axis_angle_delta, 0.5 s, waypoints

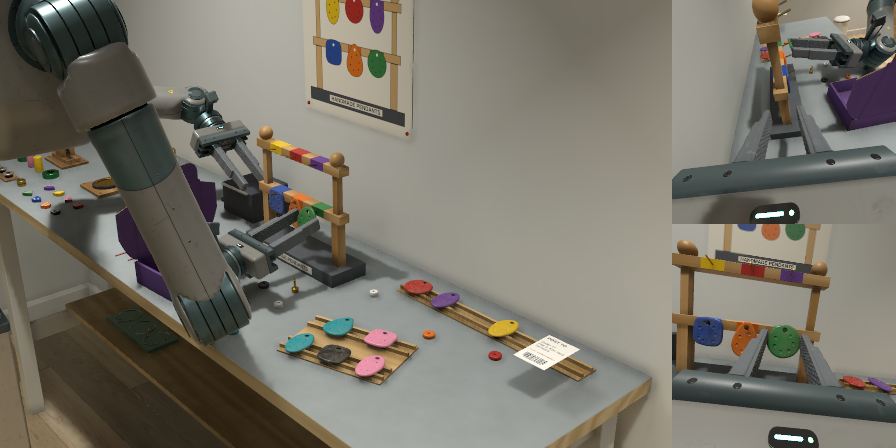R 544 -20 122, 97 11 20, 11 -99 -1, 54. L 565 231 127, 10 -86 -50, -99 -12 0, 42. Base. Camera -296 -1435 826, 50 77 -40, 83 -55 -2

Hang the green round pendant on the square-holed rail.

right position: 1.5 0.1 -0.5; rotation: -0.32 0.83 0.45 0.1; gripper: 4.8
left position: 0.0 0.0 0.0
base: 0.0 0.0 0.0
